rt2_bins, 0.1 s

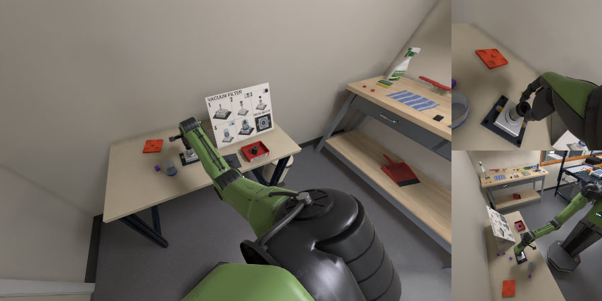R 688 -243 951, 0 0 -100, 97 -22 0, 5, tips 3 32 125, 27 60 126, 6 44 70, -10 41 62. Head -38 48. Camera 112 -49 1544, 53 -41 -74, -62 -79 0

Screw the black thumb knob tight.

0 128 128 128 128 128 128 254 129 128 128 127 128 128 128 128 128 128 128 128 128 128
